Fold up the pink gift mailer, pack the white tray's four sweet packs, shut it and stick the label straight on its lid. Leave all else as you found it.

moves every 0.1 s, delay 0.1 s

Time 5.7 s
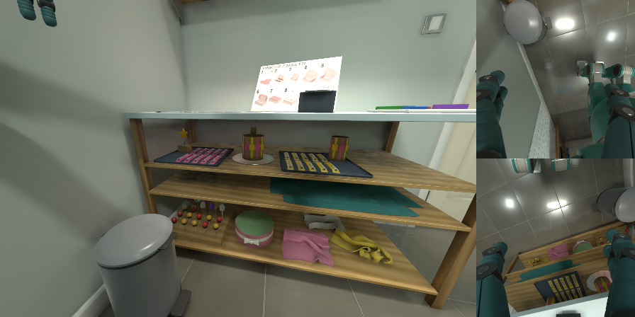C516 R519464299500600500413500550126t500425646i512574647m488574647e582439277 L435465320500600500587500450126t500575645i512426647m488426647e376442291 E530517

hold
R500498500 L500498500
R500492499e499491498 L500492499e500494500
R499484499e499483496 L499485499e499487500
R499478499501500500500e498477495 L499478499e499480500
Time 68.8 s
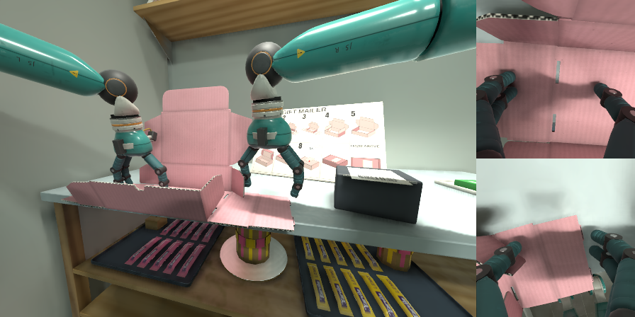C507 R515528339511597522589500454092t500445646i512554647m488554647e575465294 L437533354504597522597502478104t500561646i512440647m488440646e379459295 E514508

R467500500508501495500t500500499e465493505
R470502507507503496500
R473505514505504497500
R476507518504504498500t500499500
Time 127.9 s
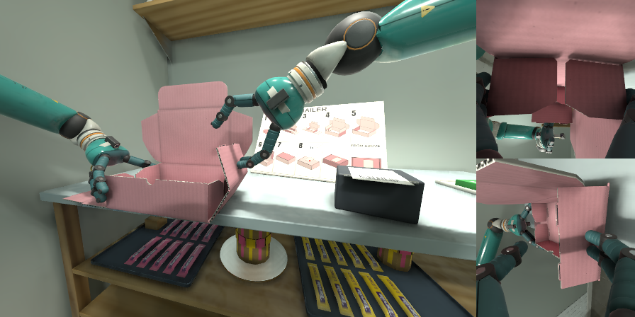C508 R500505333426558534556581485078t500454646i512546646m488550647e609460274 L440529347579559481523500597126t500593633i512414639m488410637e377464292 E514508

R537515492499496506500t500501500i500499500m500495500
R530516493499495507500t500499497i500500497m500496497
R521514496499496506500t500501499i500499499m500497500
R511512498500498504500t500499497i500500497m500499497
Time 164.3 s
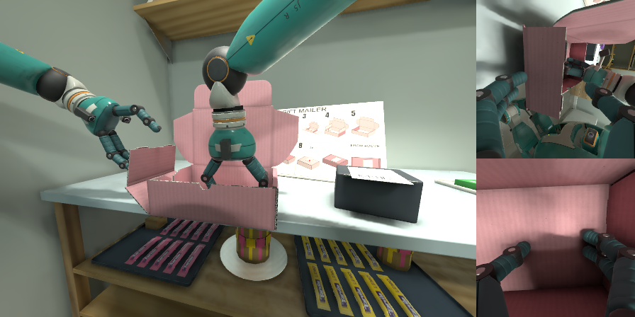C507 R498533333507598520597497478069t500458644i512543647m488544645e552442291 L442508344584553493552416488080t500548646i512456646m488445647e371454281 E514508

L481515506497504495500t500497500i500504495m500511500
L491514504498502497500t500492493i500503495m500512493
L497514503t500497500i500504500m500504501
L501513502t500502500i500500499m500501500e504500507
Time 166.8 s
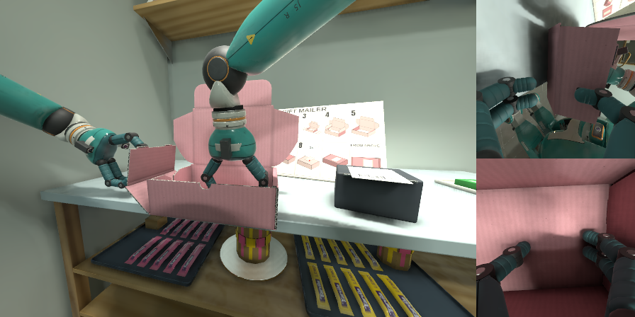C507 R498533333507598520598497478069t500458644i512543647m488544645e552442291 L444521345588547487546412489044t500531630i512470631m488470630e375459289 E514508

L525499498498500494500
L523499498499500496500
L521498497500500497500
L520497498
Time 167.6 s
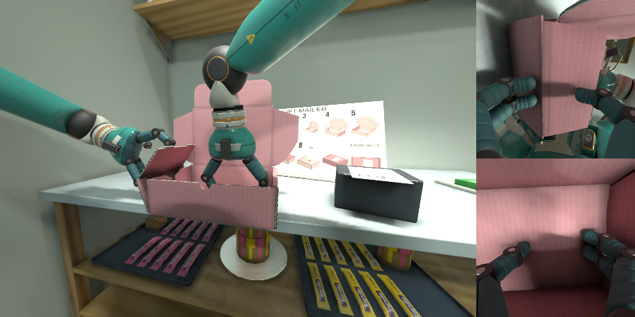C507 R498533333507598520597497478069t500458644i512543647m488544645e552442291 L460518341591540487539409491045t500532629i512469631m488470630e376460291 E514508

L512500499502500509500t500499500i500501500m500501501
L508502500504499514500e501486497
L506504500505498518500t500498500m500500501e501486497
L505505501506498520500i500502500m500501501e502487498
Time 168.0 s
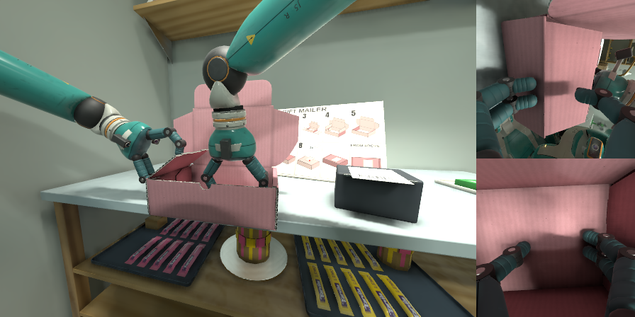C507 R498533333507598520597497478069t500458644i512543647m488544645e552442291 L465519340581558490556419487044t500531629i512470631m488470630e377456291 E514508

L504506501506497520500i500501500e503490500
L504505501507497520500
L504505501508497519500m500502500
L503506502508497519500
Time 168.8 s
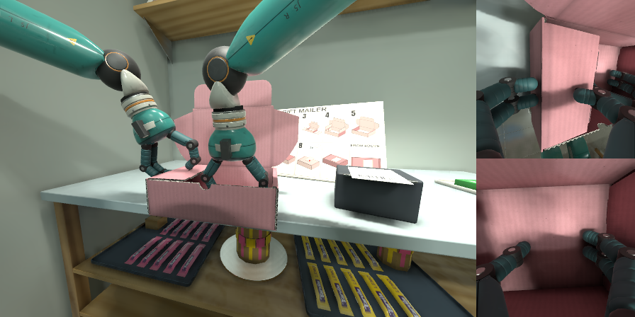C507 R498533333507598520597497478069t500458644i512543647m488544645e552442291 L466523340537592514592467478041t500530629i512471631m488472631e384448296 E514508

L501510502508499519500t500499500i500501500
L500512502507499517500t500493498i500507498m500507498e524491518
L499513502506499515500t500492497
L497514503504499511500t500496500i500504499m500505499
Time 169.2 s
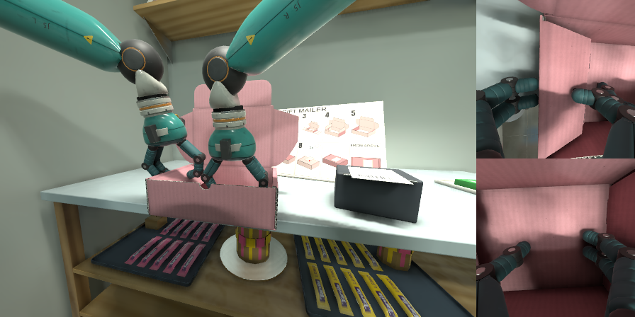C507 R498533333507598520597497478069t500457644i512543647m488544645e552442291 L466527341513596525597493477034t500526628i512475630m488475630e393444303 E514508

L496514503502500507500m500502500
L496514502t500499501i500502500m500502500
L496513501
L496510500501500500500
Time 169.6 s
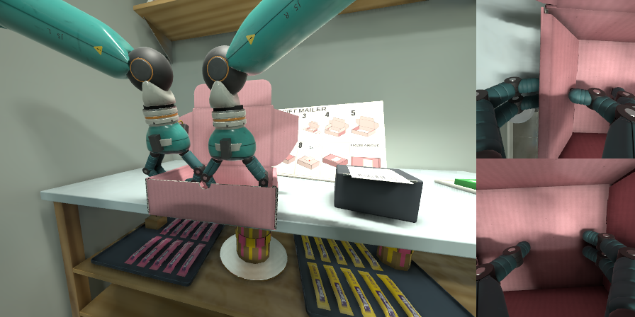C507 R498533333507598520598497478069t500457644i512543647m488544645e552442291 L465531341507596527597499477029t500524628i512477629m488477629e395445305 E514508

L496509499503500500500t500499500i500501500m500502500
L496506498504500500500t500498500i500501500
L497504498504500500500i500501500
Lt500497499i500502500m500502500
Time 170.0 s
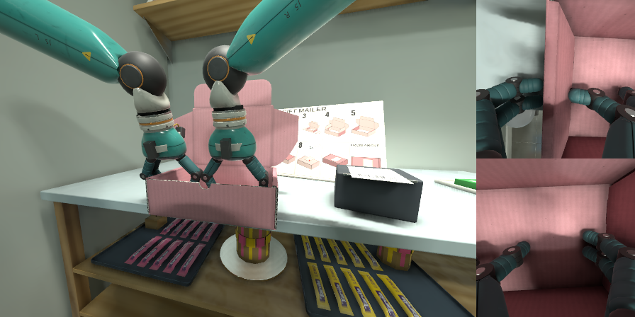C507 R498533333507598520598497478069t500457644i512543647m488544645e552441291 L463532340508594533597499477028t500524629i512478629m488479629e393446304 E514508

Lt500496499i500503500m500502500
Lt500496499i500503500m500503500
L500501502t500495499i500503500m500503500
Lt500494498i500503499m500503499
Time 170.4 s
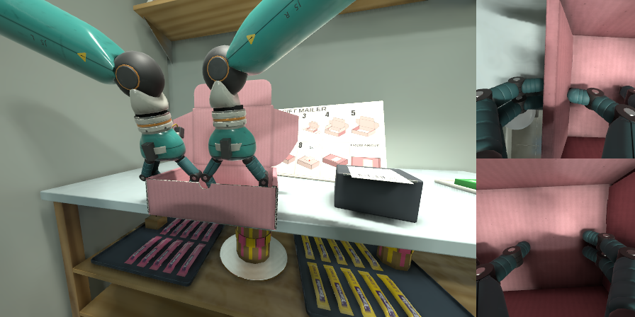C507 R498533333507598520598497478069t500457644i512543647m488544645e552441291 L463533340508594533597500477023t500522629i512481629m488481629e393446304 E514508

L499501501t500494498i500503499m500503499
L498501501501500500500t500493498i500504499m500504499
L497502500503500500500t500493497i500505499m500505499
L496502498505500499500t500492497
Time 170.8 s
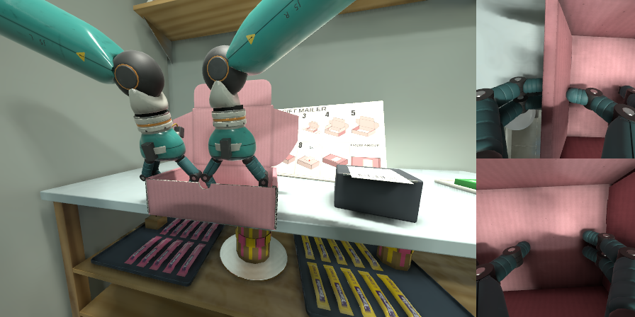C507 R498533333507598520598497478069t500457644i512543647m488544645e552441291 L463532340508593535597500477022t500521629i512482630m488482630e393446304 E514508

L495502497505499499500t500491496i500506498m500505498
L496502497504500499500t500489495m500506497
L496502498502500500500i500506498m500506498
Lt500488494i500506497
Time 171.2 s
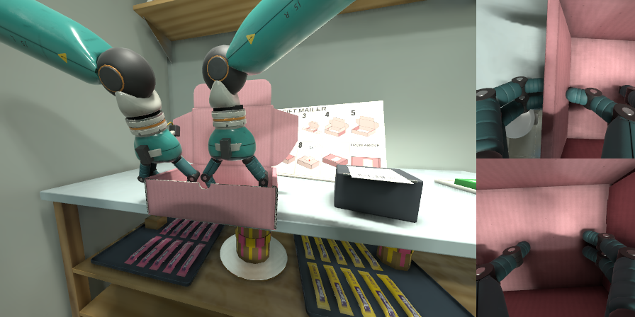C508 R498533333507598520598497478069t500457644i512543647m488544645e552441291 L463532339510590542597499478020t500521630i512483630m488484630e391447302 E514508

L497503498i500507497m500506498
Lt500487493m500507497
Li500507496
Lt500486492i500508496m500508496
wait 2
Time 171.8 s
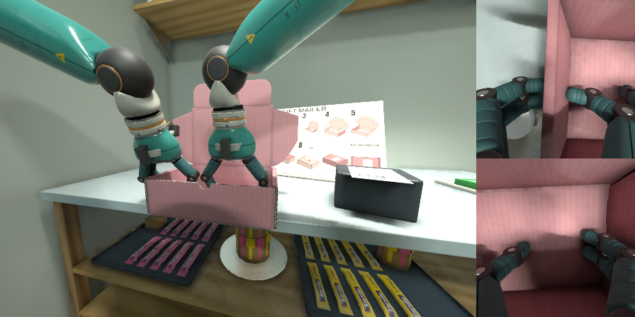C508 R498533333507598520598497478069t500457644i512543647m488544645e552441291 L463532339510590542598499478019t500520630i512484630m488484630e391447302 E514508

Lt500485491i500509495m500509496
hold
hold
Lt500484490i500510495m500509495
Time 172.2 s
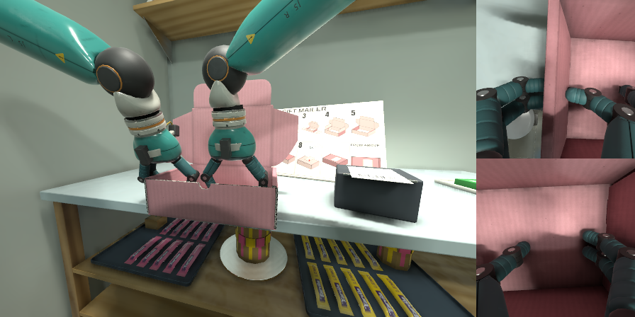C508 R498533333507598520598497478069t500457644i512543647m488544645e552441291 L463532339510590542598499478019t500520630i512484630m488484630e391447302 E514508

hold
Lt500483489i500510494m500510495
hold
Lt500482489i500513494m500512495
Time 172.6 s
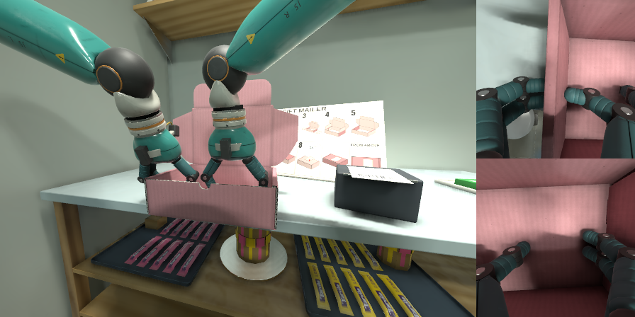C508 R498533333507598520598497478069t500457644i512543647m488544645e552441291 L463532339510590542598499478014t500517629i512485629m488485629e391447302 E514508

Lm500512494
Lt500485490i500513494m500512494
Lt500488494i500512495m500512495
Li500513494m500513494
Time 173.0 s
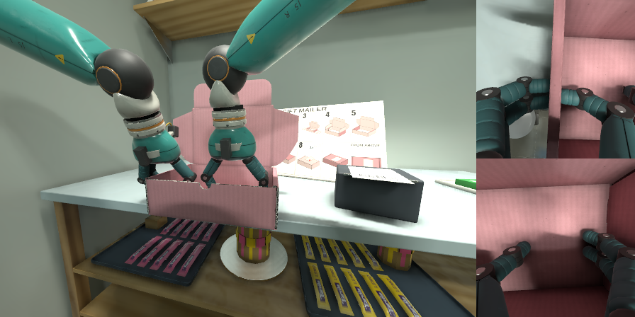C508 R498533333507598520598497478069t500458644i512543647m488544645e552441291 L462533339509591542598500478005t500510626i512488629m488488629e391447302 E514508

Lt500488493i500514493
Lt500487492i500515492m500515492
hold
L501503499t500489493i500512493m500513493
L501506499t500491494i500511494m500510494
L501508499t500492496i500509495m500509496
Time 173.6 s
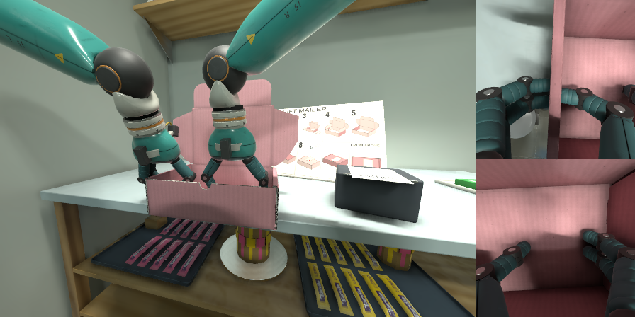C507 R498533333507598520598497478069t500458644i512543647m488544645e552441291 L462532339509590542598500478004t500510627i512489630m488489630e391447302 E514508

L501510499t500494497m500508496
L501510499i500508496
L501511499t500495498
Li500506498m500506498
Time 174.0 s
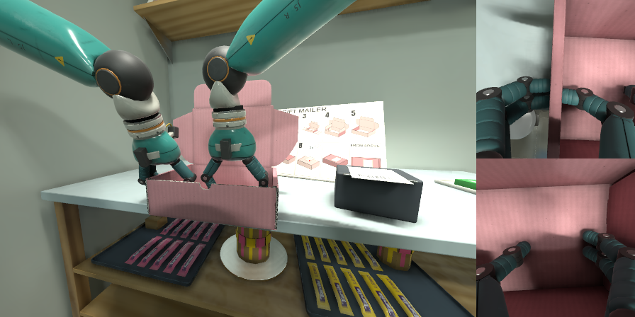C507 R498533333507598520598497478069t500458644i512543647m488544645e552442291 L462533340509590542598500478004t500510627i512489629m488489629e391448303 E514508

L501510499
L501509499
L501510499
L501510499
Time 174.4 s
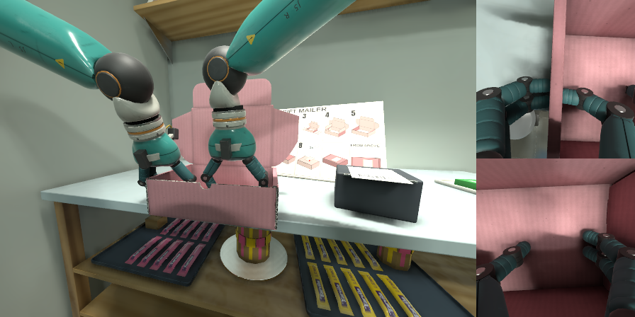C507 R498533333507598520598497478069t500458644i512543647m488544645e552442291 L462534339509590542598500478005t500510627i512489629m488489629e391448303 E514508

hold
hold
R503502498499501499500 L501506500
R503487497500500500500t500499501i500497497m500496498 L500505500t500492497i500508497m500508497
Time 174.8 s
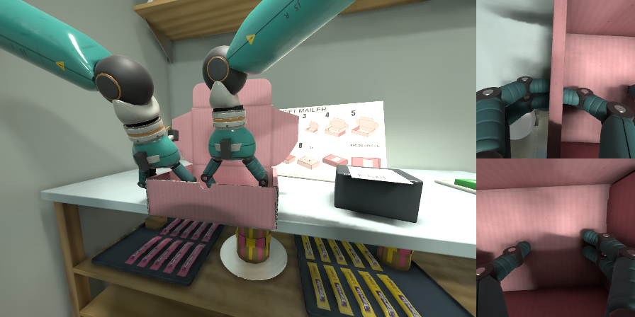C507 R498533333507598520598497478069t500457645i512543647m488544645e552441291 L462535339509590542598500478005t500510627i512489629m488489629e391449303 E514508

R503471495t500504500i500494497m500494498 L500503500t500491496i500509496m500509496
R504461492t500510500i500491497m500491497 L500502500t500491495
R505461489t500501497i500500497m500500497 L499501501
R506462489t500500499i500501500m500501500 L500500503
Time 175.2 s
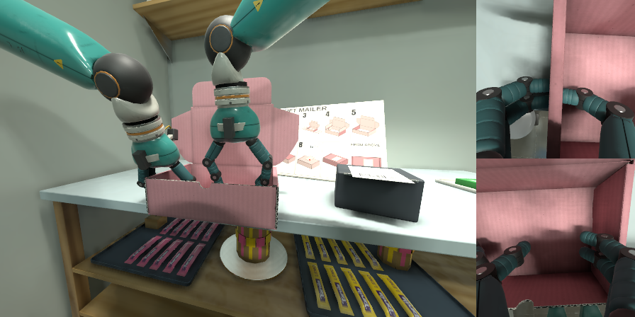C508 R499521330507598521598498478058t500461645i512536643m488537643e557432286 L462534339509591541598500478004t500510627i512489629m488489629e391448302 E514508

R505462489t500505498i500497499m500497499 L502500511i500509496
R505465490t500501494i500500496m500500496e508479487 L504500519500501500500t500494496i500507497m500507497
R503479493t500503499i500498499m500498499 L505500524
R501493498t500508498i500494498m500494498 L506500524t500492495m500508496
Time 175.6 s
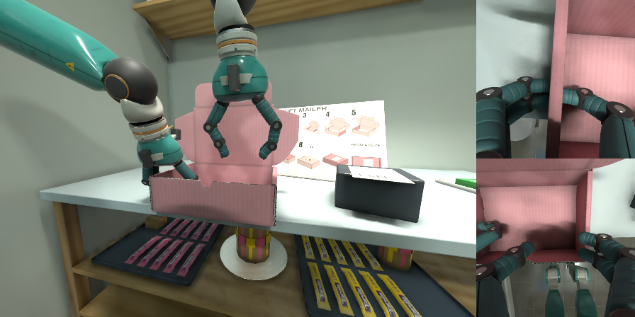C508 R502505325507598521598498478055t500463641i512536641m488536641e561424281 L463534344510591541597500477004t500511628i512489630m488489630e393448304 E514508

Rt500498497i500502498m500502498 L506501524t500491494i500508496m500509495
Rt500502499i500498499m500498499 L505501522t500492495
Rt500507498i500495498m500495498 L503500514t500494497i500505497m500506497
Rt500497500i500503500m500502500 L501500505500501500500t500496498i500503498m500504498
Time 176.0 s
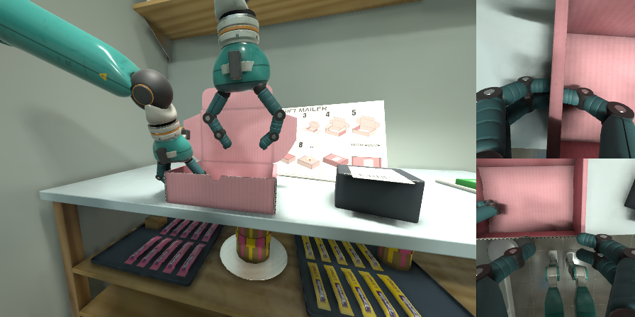C508 R502505325507598520598497478052t500465639i512534639m488535639e561424281 L465534354510591541597500477004t500511628i512489630m488489630e396449307 E514508

Rt500501499i500499499m500499499 Lt500499499i500501499m500501499
Rt500492499i500506500m500506500 Lt500501500i500499500m500499500
Lt500502500i500498500m500498500
Rt500495499 Lt500500499i500500499m500500499
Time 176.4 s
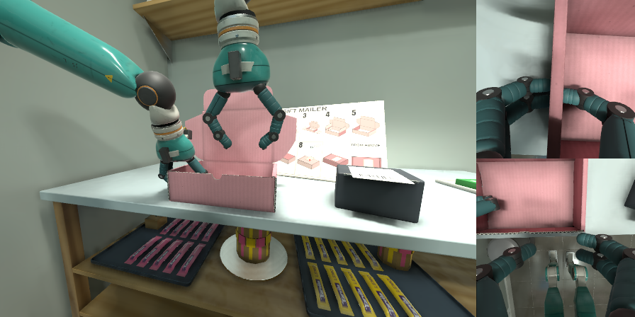C508 R502505325507598520598497478051t500466638i512534639m488534639e561424281 L465534354510591541597500476006t500512628i512488630m488488630e396449307 E514508

Lt500501500i500499500m500499500
Lt500504500i500497500m500497500
Li500496500m500496500
Li500497500m500497500
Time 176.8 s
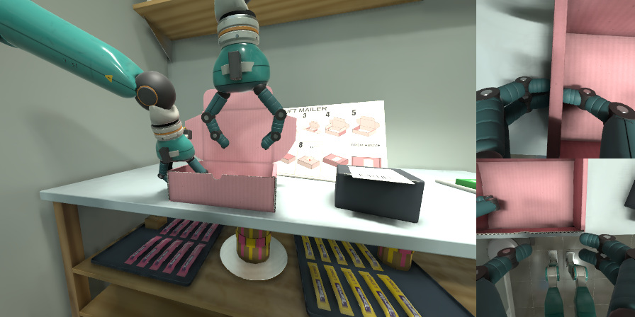C508 R502505325507598520598497478059t500461637i512537639m488537639e561424281 L465534354510591541597500476011t500515628i512486630m488486630e396449307 E514508

hold
Lt500504501i500496500m500496500
Li500496501
hold
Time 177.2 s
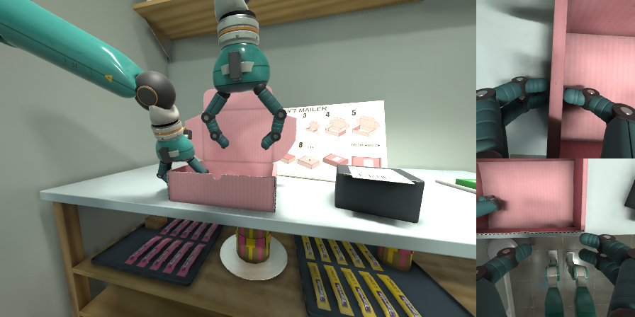C508 R502505325507598520598497478059t500461637i512537639m488537639e561424281 L465534354510591541597500476020t500519629i512482630m488482630e396449307 E514508

Lt500502501m500498501
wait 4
L500500499
hold
hold
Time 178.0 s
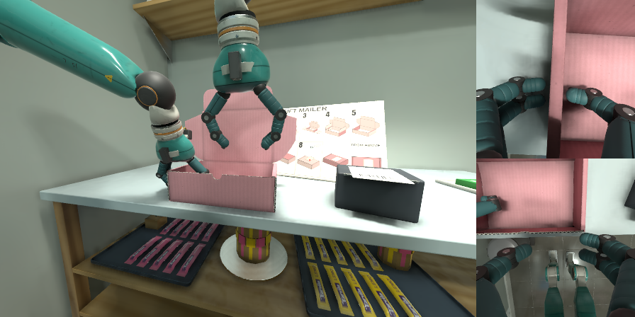C508 R502505325507598520598497478059t500461637i512537639m488537639e561424281 L465534354510591541597500476024t500521630i512480631m488480631e396449307 E514508

hold
R513488486t500499501i500502501m500502501e519494493 L500485497e497491494
R527477472t500497503i500503503m500503503e538491487 L499469494e493486489
R535474467e548495485 L499462492e490486487
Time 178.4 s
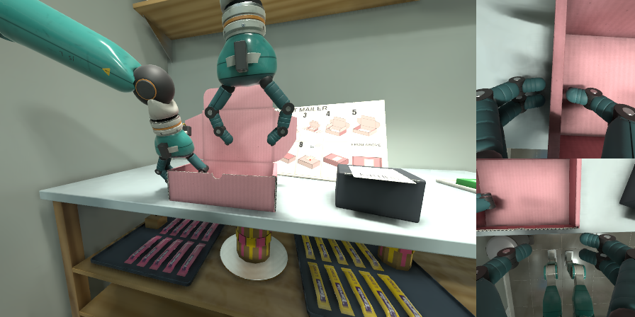C508 R507500319507598520598497478062t500460639i512539640m488539640e569422278 L465528353510591541597500476024t500521630i512480631m488480631e395446304 E514508

R538479470500501500500t500498503i500503504m500503504e545496483 L499463492e491488487
R542488476501504499500e545501482 L498465493e492489488
R545494479502506499500t500499503i500502503m500502503e545506481 L498464493e492490488
R549498480501507499500t500498503m500501502 L497463491e491491487
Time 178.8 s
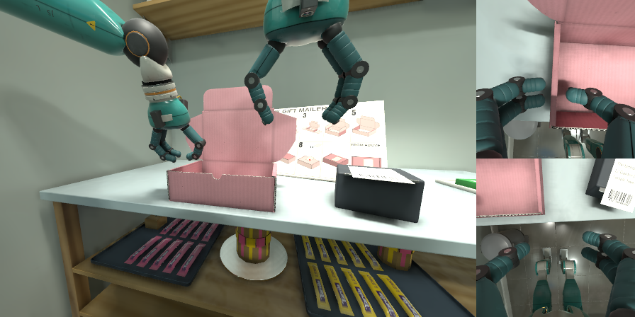C508 R525494308508597522596498474068t500457642i512543644m488543644e589422271 L464512350510591541597500476024t500521630i512480631m488480631e391441299 E514508

R551499481501507498500t500497504i500502503m500502503 L494463488498500500500e490492486
R551500482502508498500t500498502i500501502m500501502 L488467482491500499500
R550500482502507498500t500498501i500502501m500502501 L483471477484500498500
R550501482502507499500 L479473471480501498500
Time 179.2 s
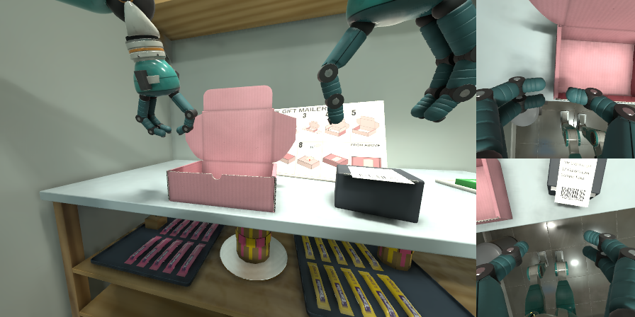C508 R544494301512596524593497464073t500455645i512545646m488545646e602424261 L461499344511594533597497476024t500521630i512480631m488480631e387439294 E514508

R551501482502507499500t500498500i500502500m500502500 L478474469479502498500
R551501482502507498500t500498500 L486484479486502499500
R550500482502507498500t500497500i500503500m500503500 L495494493
R550500483502507499500
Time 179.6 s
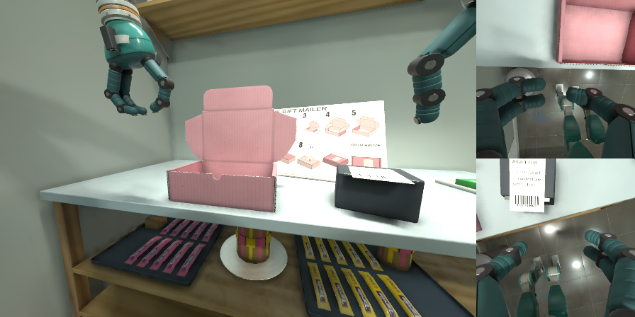C508 R568494292516595526589497454077t500452645i512546646m488546646e622433238 L454491333514598511596489475024t500521630i512480631m488480631e382440288 E514508

R550501483502508499500t500497500i500503500m500503500
R550501482502508498500
R550500482502507498500t500497500i500503500m500503500
R550500482502507498500t500498500i500502500m500502500
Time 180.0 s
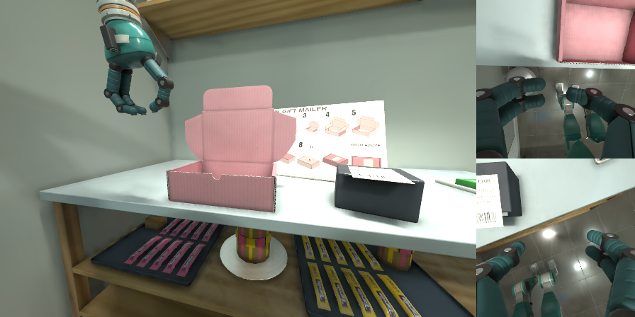C508 R587494285520594527584498445082t500450645i512549646m488549646e630441222 L454491333514598511596489475024t500521630i512480631m488480631e382440288 E514508

R550500482502507498500t500498500i500503500m500503500
R550501482502507499500t500498500i500502500m500502500
R550500482502507499500t500497500i500503500m500503500
R551500482502507498500t500498500i500502500m500502500
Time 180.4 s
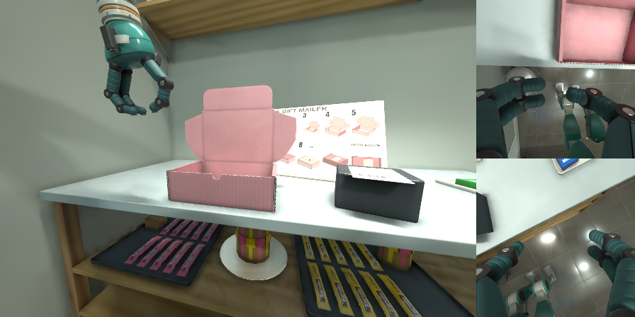C508 R612494277524593528577499436088t500447645i512552646m488552646e631454195 L454491333514598511596489475024t500521630i512480631m488480631e382440288 E514508

R551500482502507498500t500497500i500503500m500502500e493521465
R550501483502508499500t500498500i500502500
R550501483502508499500t500497500i500502500m500503500
R551500482502507498500m500502500e491512477
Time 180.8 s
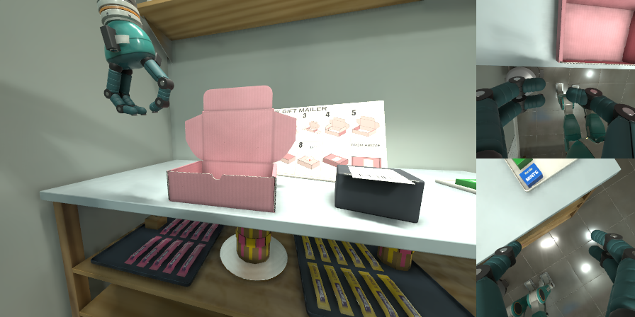C508 R634495269529592528569500428093t500444645i512554647m488554646e628462182 L454491333514598511596489475024t500521630i512480631m488480631e382440288 E514508

R550500482503507498500t500498500i500503500m500503500e492513482
R550500482503507498500
R550500482502507498500t500498500i500503500m500503500 L500500500
R550501482502507499500t500498500e496505493
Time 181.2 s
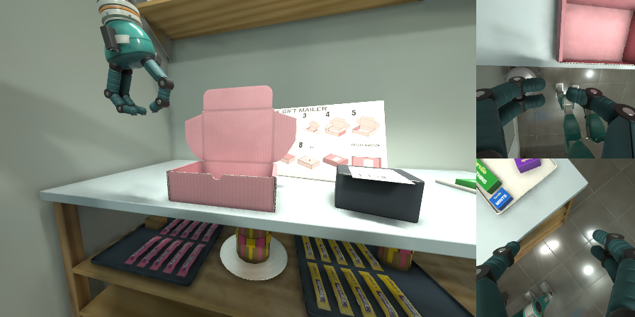C508 R656495261534590528562501422097t500443646i512557647m488557647e624465175 L454491333514598511596489475024t500521630i512480631m488480631e382440288 E514508

R547500484502507499500
R530500490
R510500496501502499500
R500500500
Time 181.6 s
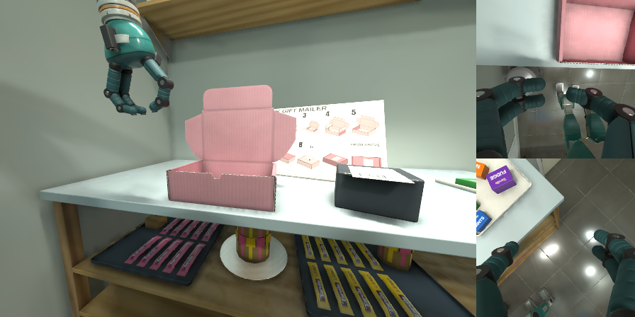C508 R669494256536589527557503418100t500441646i512558647m488558647e624466174 L454491333513598511596490475024t500521630i512480631m488480631e382440288 E514508

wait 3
Rt500499500i500501500m500501500
Rt500495501i500505501m500505501
Rt500490501i500511501m500511501
Rt500487500i500513500m500513500
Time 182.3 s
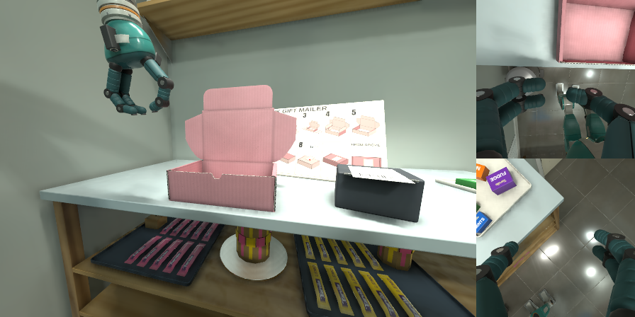C508 R669494256536589528557502418106t500438646i512561647m488561647e624466174 L454491333513598511596490475024t500521630i512480631m488480631e382440288 E514508

Rt500489499i500511499m500511499
hold
hold
hold
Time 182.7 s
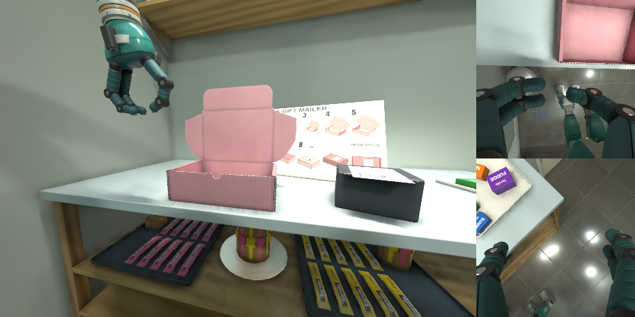C508 R669494256536589528557502418126t500425645i512574646m488574646e624466174 L454491333513598511596490475024t500521630i512480631m488480631e382440288 E514508

hold
B500498502
B502494510
B504487520
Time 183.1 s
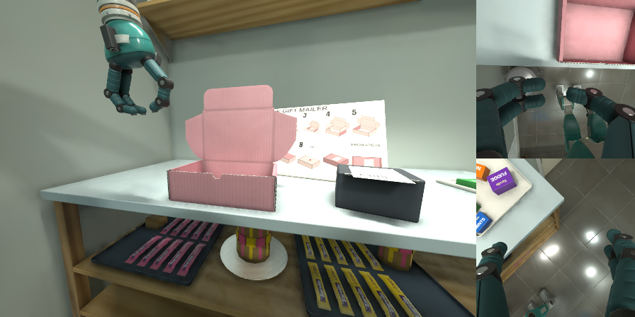C508 R669494256536589528557502418126t500425645i512574646m488574646e624466173 L454491333514598511596489475024t500521630i512480631m488480631e382440289 E514508

B507480531
B508475539
B510471546
B511468551
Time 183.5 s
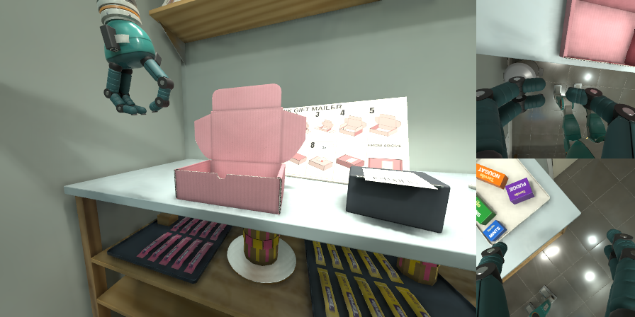C508 R669494256536589528557502418126t500425645i512574646m488574646e624466174 L454491333514598511596489475024t500521630i512480631m488480631e382440288 E514508

B512466553
B512466553
B511468551
B510471547
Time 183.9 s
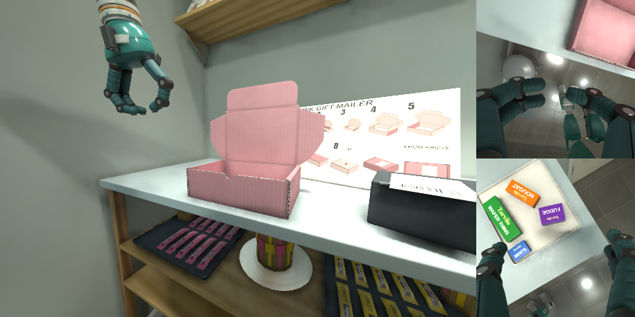C508 R669495256536589527557502418126t500425645i512574646m488574646e624466174 L454491333513598511596490475024t500521630i512480631m488480631e381440288 E514508

B508475540
B507480532
B505486522
B502493511
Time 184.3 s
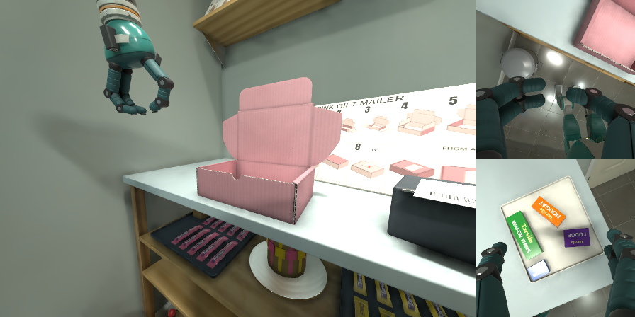C508 R669495256536589527557502418126t500425645i512574646m488574646e622466172 L454491333513598511596490475024t500521630i512480631m488480631e381440289 E514508

hold
hold
hold
hold
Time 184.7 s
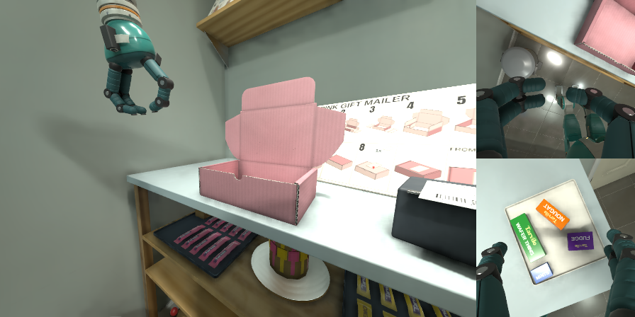C508 R669494256536589528557502418126t500425645i512574646m488574646e624466174 L454491333514598511596489475024t500521630i512480631m488480631e382440288 E514508

hold
hold
hold
E490501
E466505
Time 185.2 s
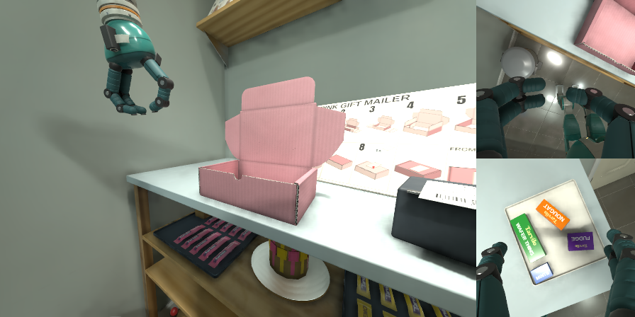C508 R668494257536589528557502418126t500425645i512574646m488574646e624466174 L453491333513598511597490476024t500521630i512480631m488480631e381440288 E514508

E432510
E401514
E382517
E381517
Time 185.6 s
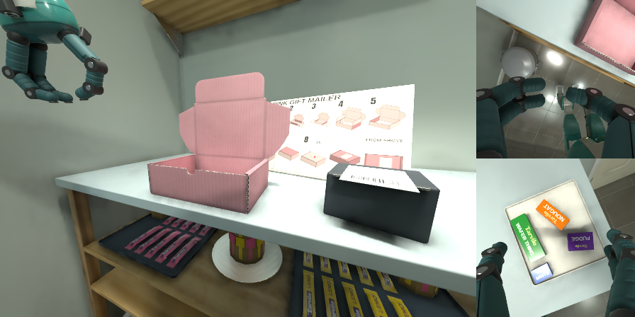C511 R648493314524589539582502443126t500425645i512574646m488574646e635465221 L420490311509598515599490511024t500521630i512480631m488480631e368439244 E493511

E398515
E431510
hold
hold
